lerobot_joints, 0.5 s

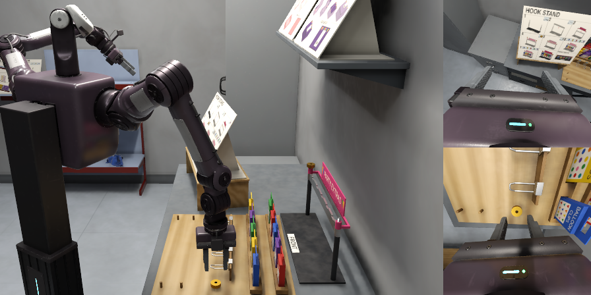R joints 40 128 -112 117 -22 4 37, 49 -543 81, 0 0 -100, 60 -80 0, 43. L joints 143 58 -122 96 -53 32 97, 586 221 511, 48 -50 -72, -72 -69 0, 110. Torso joints 850. Base. Camera -864 -1111 827, 81 48 -33, 51 -86 0
{"right_j1.pos": 40.2, "right_j2.pos": 128.2, "right_j3.pos": -111.5, "right_j4.pos": 116.7, "right_j5.pos": -22.5, "right_j6.pos": 3.6, "right_j7.pos": 37.4, "right_grip.pos": 39, "left_j1.pos": 143.2, "left_j2.pos": 58.2, "left_j3.pos": -121.5, "left_j4.pos": 96.3, "left_j5.pos": -53.5, "left_j6.pos": 31.5, "left_j7.pos": 96.9, "left_grip.pos": 100, "t1.pos": 849.9, "forward.pos": 0.0, "left.pos": 0.0, "turn_left.pos": 0.0}

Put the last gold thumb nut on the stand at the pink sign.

{"right_j1.pos": 42.7, "right_j2.pos": 118.1, "right_j3.pos": -119.1, "right_j4.pos": 110.4, "right_j5.pos": -16.2, "right_j6.pos": 0.6, "right_j7.pos": 39.1, "right_grip.pos": 39, "left_j1.pos": 143.3, "left_j2.pos": 58.3, "left_j3.pos": -121.6, "left_j4.pos": 96.3, "left_j5.pos": -53.5, "left_j6.pos": 31.5, "left_j7.pos": 96.9, "left_grip.pos": 100, "t1.pos": 850.0, "forward.pos": 0.2, "left.pos": 0.1, "turn_left.pos": 0.0}
